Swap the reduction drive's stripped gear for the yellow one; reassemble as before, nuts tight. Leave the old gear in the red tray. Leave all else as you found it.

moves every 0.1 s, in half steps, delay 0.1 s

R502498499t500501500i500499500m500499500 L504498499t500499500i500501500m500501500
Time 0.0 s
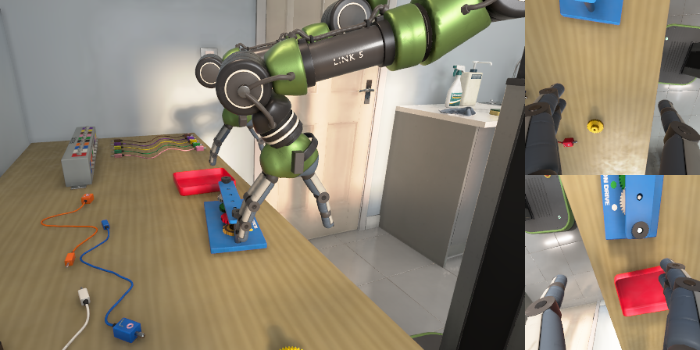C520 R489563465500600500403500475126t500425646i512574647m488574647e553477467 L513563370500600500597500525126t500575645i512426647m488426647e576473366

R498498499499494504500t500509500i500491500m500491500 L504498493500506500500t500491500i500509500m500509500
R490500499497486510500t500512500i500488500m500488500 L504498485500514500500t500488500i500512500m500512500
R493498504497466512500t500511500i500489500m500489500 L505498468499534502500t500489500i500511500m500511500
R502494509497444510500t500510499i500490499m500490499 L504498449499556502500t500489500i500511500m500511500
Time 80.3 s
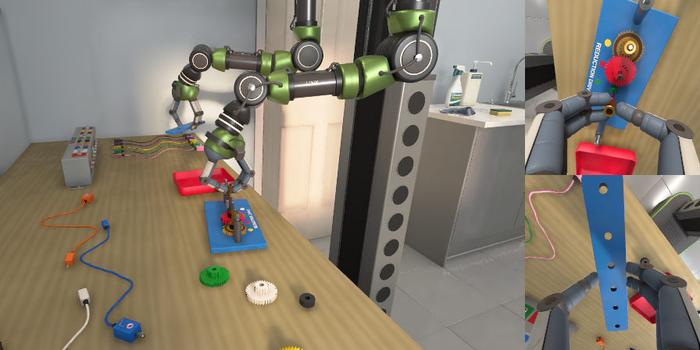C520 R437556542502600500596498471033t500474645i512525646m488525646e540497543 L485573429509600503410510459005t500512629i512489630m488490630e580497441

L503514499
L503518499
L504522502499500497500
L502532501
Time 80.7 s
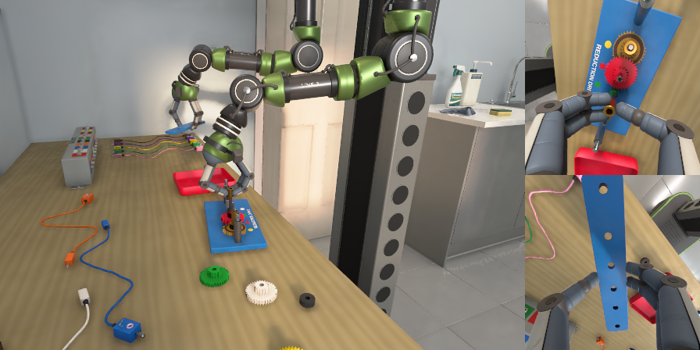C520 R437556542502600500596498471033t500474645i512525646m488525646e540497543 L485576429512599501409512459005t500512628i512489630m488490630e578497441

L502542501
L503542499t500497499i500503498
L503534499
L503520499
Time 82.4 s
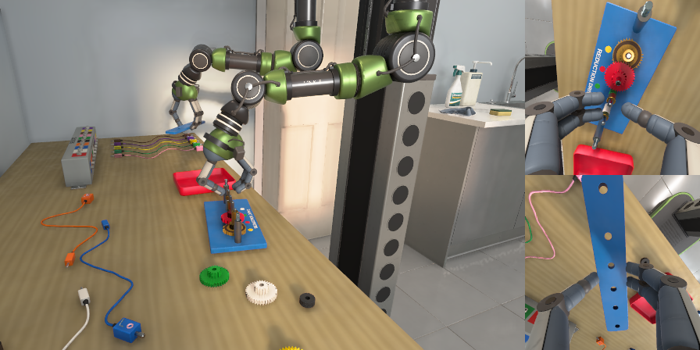C520 R437556542502600499596498471033t500474645i512525646m488525646e540497543 L486572424510599504412510454025t500521629i512480631m488479631e580497441

L512558466
L505568485
L503560495
L503538499t500500501
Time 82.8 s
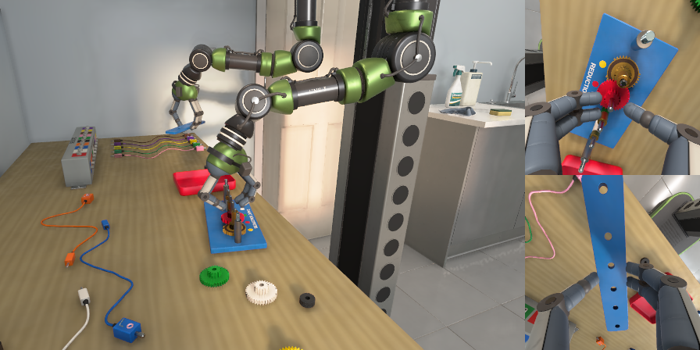C520 R437556542502600500596498471033t500474645i512525646m488525646e539497543 L487580420508600504414509450027t500523629i512479631m488479631e579497442

L502520501
hold
hold
hold
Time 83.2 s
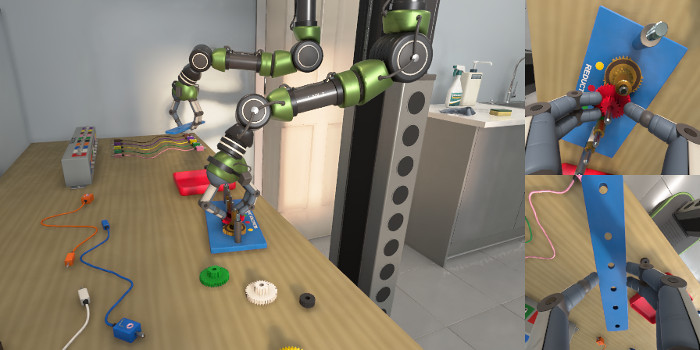C520 R437556542502600500596498471033t500474645i512525646m488525646e540497543 L487584420508600504414509450027t500523630i512479631m488479631e578497441

Lt500496500i500504500m500504500
Lt500495500i500505500m500505500
Lt500495500i500505500m500505500
Lt500495500i500505500m500505500
Lt500495500i500505500m500505500
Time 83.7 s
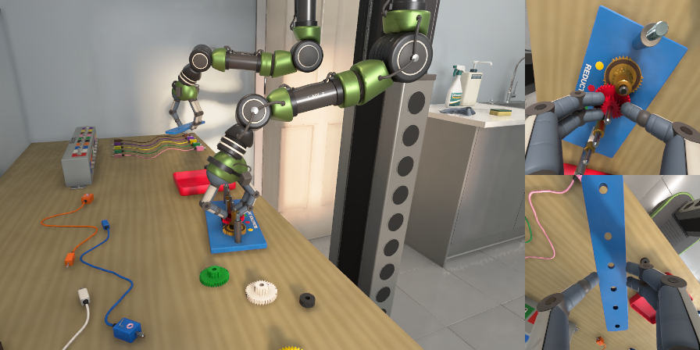C520 R437556542502600500596498471033t500474645i512525646m488525646e540497543 L487584420508600504414509450019t500518630i512483631m488483631e578497441

Lt500495500i500505500m500501500
Lt500499499i500501499m500501499
Lt500497497i500502498m500503498
Lt500495496i500504497m500505497
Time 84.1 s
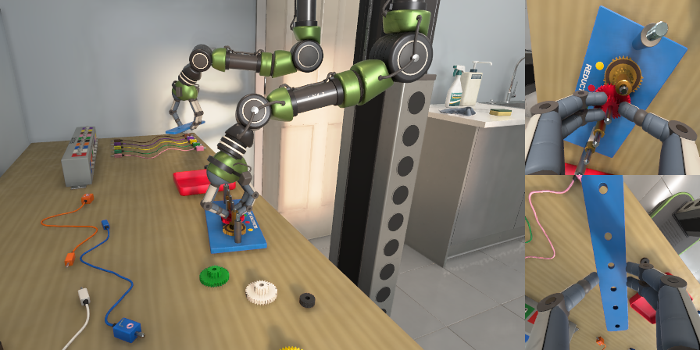C520 R437556542502600500596498471033t500474645i512525646m488525646e540497543 L487584420508600504414509450014t500516630i512485631m488484631e578497441

hold
L502496501
L502480501
L502462501
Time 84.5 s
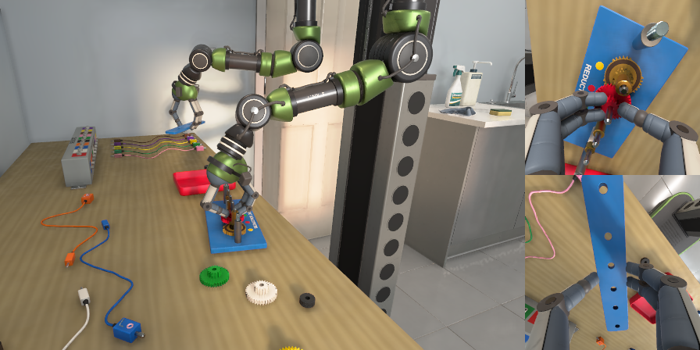C520 R437556542502600500596498471033t500474645i512525646m488525646e540497543 L487584420508600504414509450013t500515628i512485631m488485631e578497441

L503444499
L503432499
L504426500
L506426496502498501500
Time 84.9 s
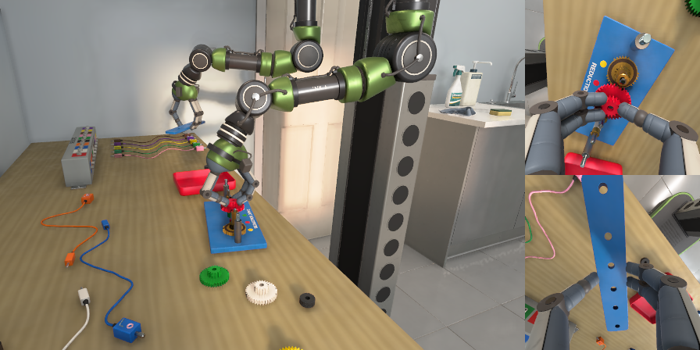C520 R437556542502600500596498471033t500474645i512525646m488525646e540497543 L487574420508600504414509450013t500515628i512485631m488485631e581497442

L521436479500490500500
L542450458500482500500
L573468428500468500500
L598484402500456500500
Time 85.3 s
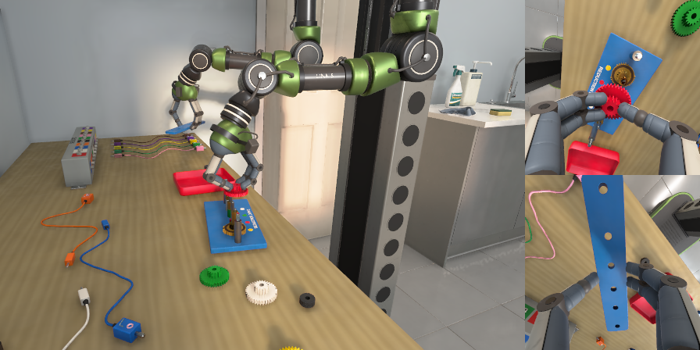C520 R437556542502600499596498471033t500474645i512525646m488525646e540497543 L492565415507600505418508443013t500515628i512485631m488485631e585496444

L616494384500446500500
L623500378500442500500
L610508390500448500500
L592520410498458499500
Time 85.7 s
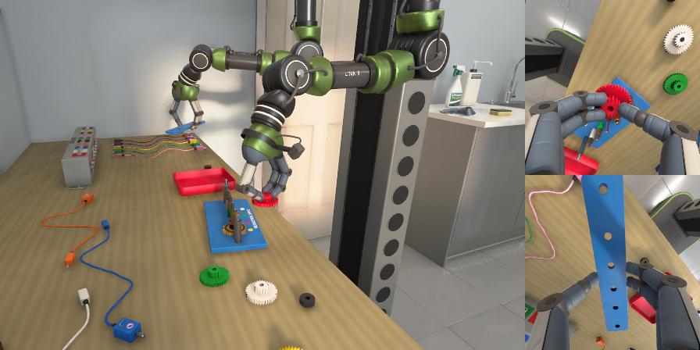C520 R438556542502600499596498471033t500474645i512525646m488525646e539497543 L509565397505600508438509422013t500515628i512485631m488485631e591495451

L562540438498472499500
L539558463498484499500
L519568482498492499500t500496499i500505498m500505498
L510572493
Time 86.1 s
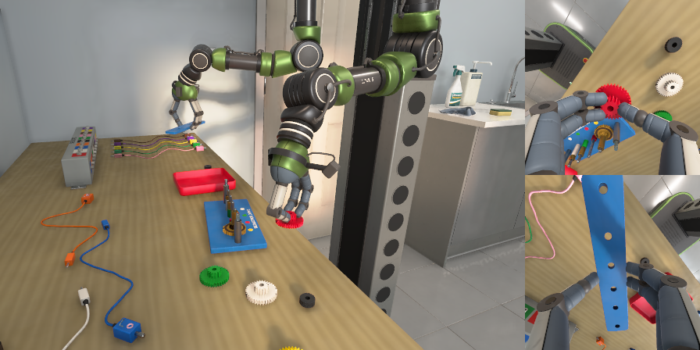C520 R437556542502600500596498471033t500474645i512525646m488525646e539497543 L517573389504600508448509415013t500515628i512485631m488485631e589495453

L503568497
L503562499
L502542501
hold
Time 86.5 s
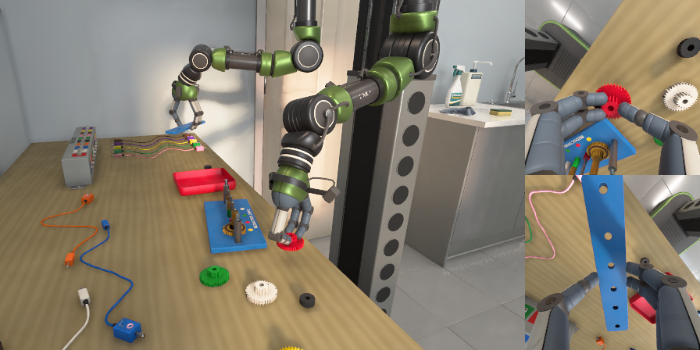C520 R437556542502600500596498471033t500474645i512525646m488525646e539497543 L517582389504600508449509415013t500515629i512485631m488485631e587496451

hold
hold
hold
L502510501
L502518501
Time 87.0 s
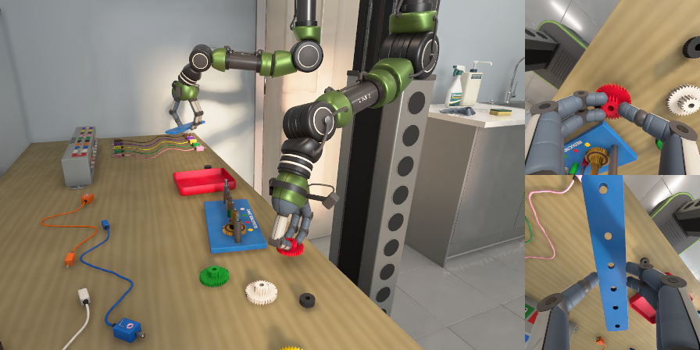C520 R437556542502600500596498471033t500474645i512525646m488525646e539497543 L517584389504600507449509415013t500515629i512485631m488485631e587496451

L502528501
L502530501
L502528501497500501500
L502522501
